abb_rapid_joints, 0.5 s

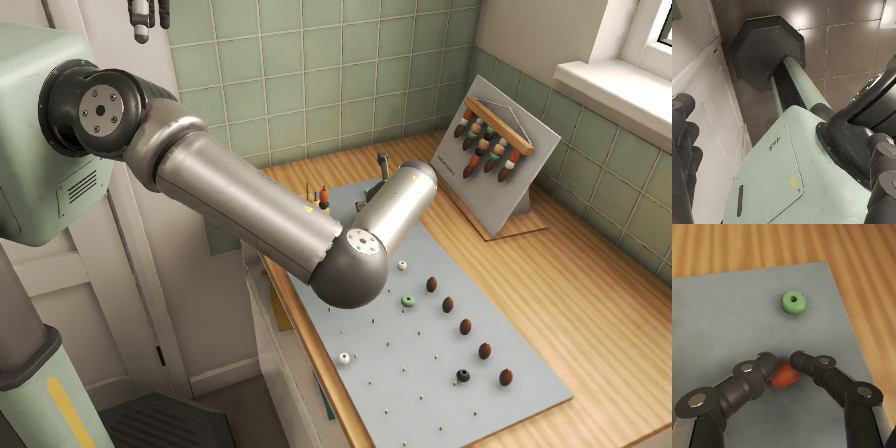R joints -37 67 28 103 -43 10 136, 496 -471 41, 64 41 -66, 60 -80 8, 8, tips 0 -14 145, 23 102 129, 0 12 147, -23 103 129. L joints 162 -11 -95 82 -65 84 -127, 226 -168 481, -22 3 -98, -82 -55 17, 126, tips 0 76 145, 23 -74 147, 0 -74 147, -23 -74 147. Torso joints 755. Camera -411 -705 728, 73 27 -63, 35 -94 1
T_ROB_R: MoveAbsJ [-37.4,67.2,27.8,102.7,-42.8,9.5,136.2], vmax, fine, tool0;
T_ROB_R: g_MoveTo 7.9;
T_ROB_R: Set_thumb [0.0,-13.8,145.1];
T_ROB_R: Set_index [23.0,102.4,128.9];
T_ROB_R: Set_middle [0.0,11.8,146.7];
T_ROB_R: Set_ring [-23.0,102.6,129.1];
T_ROB_L: MoveAbsJ [161.6,-11.5,-94.9,82.0,-65.3,84.3,-126.7], vmax, fine, tool0;
T_ROB_L: g_MoveTo 126.1;
T_ROB_L: Set_thumb [0.0,75.7,144.9];
T_ROB_L: Set_index [23.0,-74.1,146.5];
T_ROB_L: Set_middle [0.0,-74.1,146.5];
T_ROB_L: Set_ring [-23.0,-74.1,146.5];
Set_torso [754.9];

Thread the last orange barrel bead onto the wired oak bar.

T_ROB_R: MoveAbsJ [-36.3,67.4,25.4,101.5,-41.6,10.0,135.4], vmax, fine, tool0;
T_ROB_R: g_MoveTo 8.2;
T_ROB_R: Set_thumb [0.0,-13.8,144.8];
T_ROB_R: Set_middle [0.0,11.4,147.1];
T_ROB_L: MoveAbsJ [161.7,-11.7,-95.1,81.7,-65.2,84.6,-126.8], vmax, fine, tool0;
